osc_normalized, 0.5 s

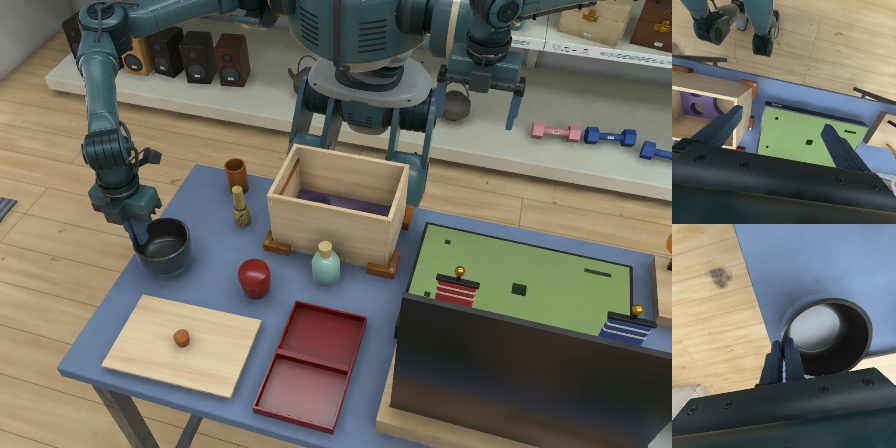R 561 -264 826, 1 0 -100, -2 100 0, 6. L 281 290 1022, 0 0 -100, 0 100 0, 110. Base. Camera 1157 332 1666, -64 -22 -74, -31 95 -2

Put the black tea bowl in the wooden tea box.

[-0.077, 0.140, 0.626, 0.000, 0.000, 0.000, 0.99, 0.000, 0.000, 0.000, 0.000, 0.000, 0.000, -1.00, 0.000, 0.000, 0.000]
